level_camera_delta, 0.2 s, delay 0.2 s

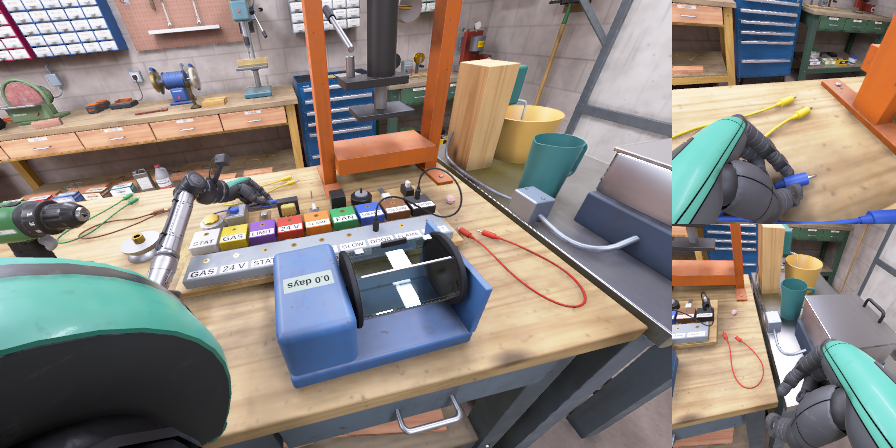R 434 119 108, -45 87 17, 36 0 93, 10, tips 15 29 124, 15 65 125, 6 44 74, -10 40 66, -21 39 60. L -233 401 678, 69 71 12, 12 5 -99, 2, tips 18 -33 124, 16 -56 126, 7 -44 66, -10 -40 58, -21 -40 53. Base. Head 38 31. Camera 413, -5 59 80, 100 8 0

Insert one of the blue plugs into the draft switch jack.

R500500501t500500500i500500500m500499500r500500500l500500500 L500475500500500500498t499495499i501505499m500499497r499497499l500499499 B500500500 E499500
